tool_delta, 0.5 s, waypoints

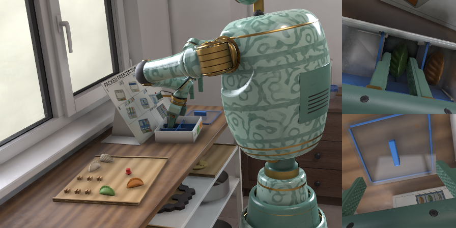R 65 616 2195, 0 100 0, -38 0 -92, 110. L -64 708 1996, -33 94 9, 25 0 97, 26. Base. Camera 740, -3 31 95, 100 9 0

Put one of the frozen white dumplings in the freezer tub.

R500500500 L522492449500500500500
